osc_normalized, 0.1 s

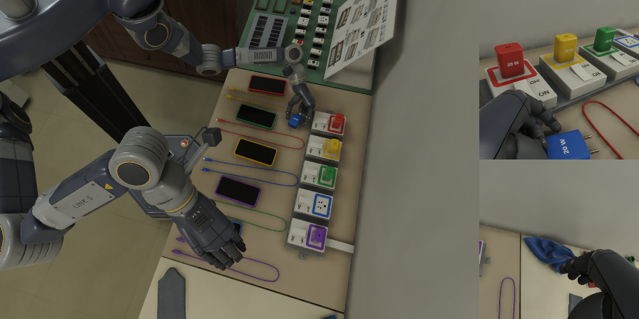R 593 1 379, 0 0 -100, 100 0 0, 96, tips 15 -12 123, 21 106 124, 4 106 125, -13 107 122, -28 104 102. L 438 485 17, 17 -62 -77, -96 -27 0, 31, tips 15 -15 124, 15 -79 125, 6 -43 74, -10 -40 66, -21 -39 59. Base. Camera 679 1 920, -28 22 -93, 69 72 -4

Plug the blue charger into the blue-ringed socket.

[0.000, 0.000, 0.000, 0.000, 0.000, 0.000, -1.00, 0.000, 0.000, 0.000, 0.000, 0.000, 0.000, 0.000, 0.000, 0.000, 0.000, 0.000, 0.000, 0.000, 0.000, 0.000, 0.000, 0.000, 0.000, 0.000, 0.000, 0.000, 0.42, 0.003, -0.033, 0.000, 0.000, 0.026, 0.000, 0.000, 0.000, 0.000, 0.000, 0.000, 0.000, 0.000, 0.000, 0.000, 0.000, 0.000, 0.000]
